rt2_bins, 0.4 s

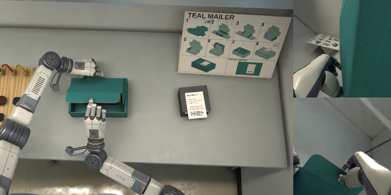R 508 -1 1029, 100 1 -4, 4 0 100, 0, tips 15 40 124, 17 53 125, 7 44 67, -10 40 60, -21 41 54. L 671 20 877, 9 -34 -94, -1 94 -34, 32, tips 14 -14 124, 15 -79 126, 7 -43 74, -10 -40 66, -22 -39 59. Base. Camera 104 -216 2201, 34 1 -94, 4 -100 0

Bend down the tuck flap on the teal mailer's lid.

0 127 129 106 128 128 128 255 128 127 129 128 128 128 128 128 126 128 129 127 128 129 126 128 128 128 128 128 128 169 128 128 128 128 128 128 128 128 128 128 128 128 128 128 128 128 128 128
